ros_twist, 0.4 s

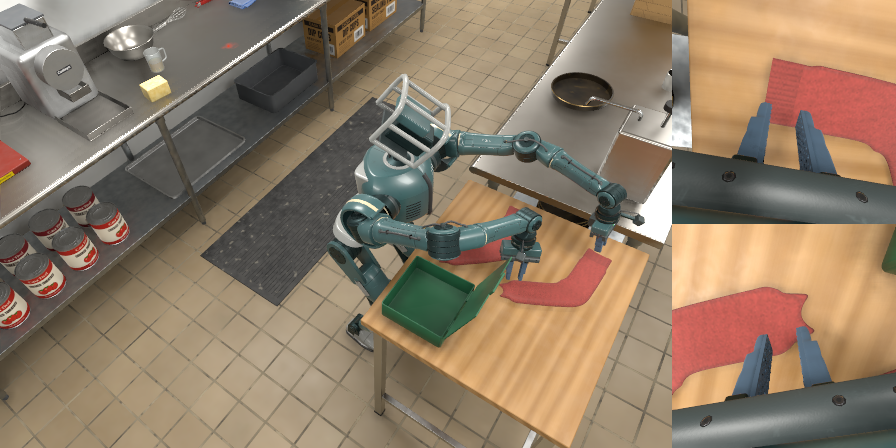R 495 -50 66, 13 -26 -96, -88 -47 1, 26. L 673 211 70, 19 -3 -98, -9 -100 1, 26. Base. Camera 621 -1015 1368, -42 48 -76, 80 60 -7

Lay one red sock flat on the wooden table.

right_twist: {linear: {x: 0.016, y: -0.020, z: -0.108}, angular: {x: 0.00, y: 0.00, z: -0.02}}
right_gripper: {position: 0.026}
left_twist: {linear: {x: 0.025, y: 0.003, z: -0.110}, angular: {x: 0.01, y: -0.01, z: 0.03}}
left_gripper: {position: 0.026}
cmd_vel: {linear: {x: 0.000, y: 0.000}, angular: {z: 0.000}}
